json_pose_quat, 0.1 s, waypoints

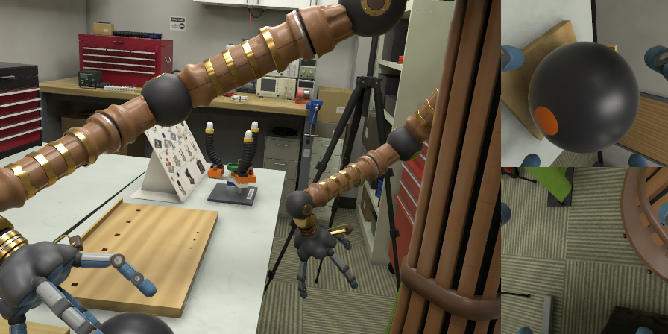R 361 17 620, 5 -52 -85, -13 84 -52, 195, tips 0 -110 179, 109 0 179, 0 109 179, -109 0 179. L -5 785 861, -59 -57 -57, 20 -79 58, 168, tips 0 94 179, 94 0 179, 0 -94 179, -93 0 179. Base. Camera -601 907 1311, 82 -50 -28, -50 -86 7
{"right": {"position": [0.361, 0.017, 0.620], "rotation": [0.004, -0.071, 0.960, -0.270], "gripper": 0.195, "thumb": [0.000, -0.110, 0.179], "index": [0.109, 0.000, 0.179], "middle": [0.000, 0.109, 0.179], "ring": [-0.109, 0.000, 0.179]}, "left": {"position": [-0.005, 0.785, 0.861], "rotation": [0.325, 0.887, -0.006, -0.328], "gripper": 0.168, "thumb": [0.000, 0.094, 0.179], "index": [0.094, 0.000, 0.179], "middle": [0.000, -0.094, 0.179], "ring": [-0.093, 0.000, 0.179]}, "base": [0.000, 0.000, 0.000]}

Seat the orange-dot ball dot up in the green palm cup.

{"right": {"rotation": [0.003, -0.071, 0.960, -0.271]}, "left": {"position": [-0.018, 0.771, 0.849], "rotation": [0.333, 0.883, -0.002, -0.332], "ring": [-0.094, 0.000, 0.179]}, "base": [0.000, -0.001, -0.001]}
